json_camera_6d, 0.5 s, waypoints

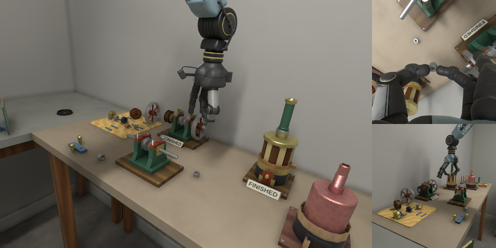R 64 -19 682, -8 93 36, -16 -37 91, 11, tips 0 -20 158, 30 95 176, 0 14 160, -30 96 176. Base. Camera 1253, 9 -93 -36
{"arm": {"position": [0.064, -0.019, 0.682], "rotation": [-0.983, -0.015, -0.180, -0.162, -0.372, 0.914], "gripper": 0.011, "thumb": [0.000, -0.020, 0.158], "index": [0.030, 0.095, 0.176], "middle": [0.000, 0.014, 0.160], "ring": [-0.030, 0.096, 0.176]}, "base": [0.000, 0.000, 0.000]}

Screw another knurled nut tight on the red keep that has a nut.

{"arm": {"position": [0.002, -0.014, 0.647], "rotation": [-0.443, 0.291, -0.848, -0.893, -0.231, 0.387], "gripper": 0.000, "thumb": [0.000, -0.015, 0.155], "index": [0.030, 0.095, 0.176], "middle": [0.000, 0.006, 0.156], "ring": [-0.030, 0.095, 0.176]}, "base": [0.000, 0.000, 0.000]}
